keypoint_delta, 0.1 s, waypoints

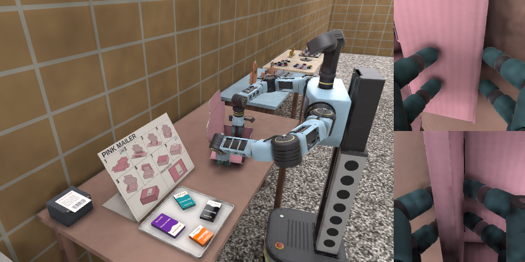R 225 765 1423, 2 100 7, -33 8 -94, 6, tips 19 -12 129, 19 10 128, -19 10 128, -19 -11 128. L 132 728 1139, 23 71 66, -22 70 -68, 41, tips 19 29 131, 19 -28 131, -19 -28 131, -19 29 131. Base. Camera 789, -1 46 89, 100 2 0

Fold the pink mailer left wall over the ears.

R501503501498500493502499504t500503499i500495498m500495498r500507498 L518456556480525444484557455t500500500i500500500r500500500
